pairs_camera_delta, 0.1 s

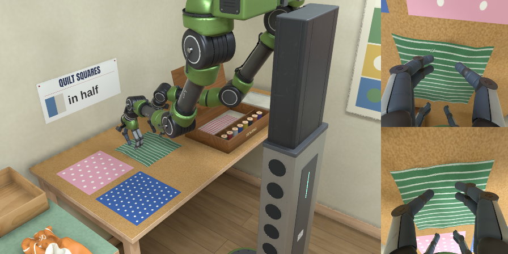R -163 23 1878, 8 89 44, 76 24 -61, 40, tips 0 -29 146, 12 28 147, -12 28 147. L -274 81 1777, 8 89 44, -76 -23 61, 41, tips 0 30 146, 12 -28 146, -12 -28 147. Base. Camera 965, -4 -88 -48

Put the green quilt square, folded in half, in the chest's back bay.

R: position x=+2 y=+3 z=+2 rotation rx=+1.1 ry=-0.5 rz=+0.8 grip=+1 thumb thumb_x=+0 thumb_y=+0 thumb_z=+0 index index_x=+0 index_y=+0 index_z=+0 middle middle_x=+0 middle_y=+0 middle_z=+0 | L: position x=+4 y=+4 z=+0 rotation rx=+0.8 ry=-0.7 rz=+1.2 grip=+1 thumb thumb_x=+0 thumb_y=+0 thumb_z=-1 index index_x=+0 index_y=+0 index_z=+0 middle middle_x=+0 middle_y=-1 middle_z=+0 | base forward=+0 left=+0 turn_left=+0.0
